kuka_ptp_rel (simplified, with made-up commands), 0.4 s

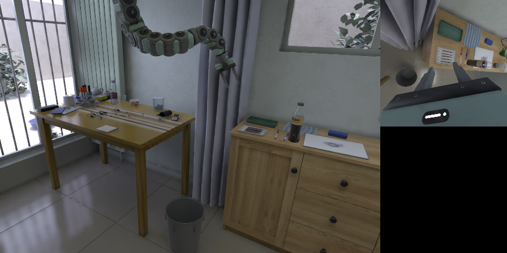R joints 49 7 33 23 54 -29 129, 255 -602 1094, 10 -44 -89, -2 -90 44, 55. Torso joints 526. Base. Camera -1204 -498 1333, 94 9 -34, 11 -99 4

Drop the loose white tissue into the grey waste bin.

SET_base({forward 54.9, left 114.8, turn_left -1.56})
